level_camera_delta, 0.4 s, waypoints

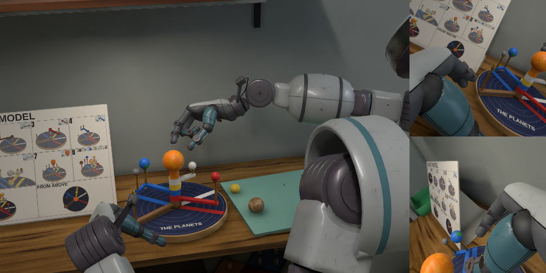R -69 579 1288, -53 56 -63, -76 0 65, 23, tips 21 28 153, 22 88 155, 8 54 93. L -164 654 978, 52 61 60, 72 5 -69, 119, tips 21 14 152, 30 -130 154, 6 -130 155. Base. Camera 757, -1 40 92, 100 2 0

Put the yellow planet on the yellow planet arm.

R638583526499498501501t500501500i500500500m500500500 L500501500500500500500t500500500i500500500m500500500 B500500500
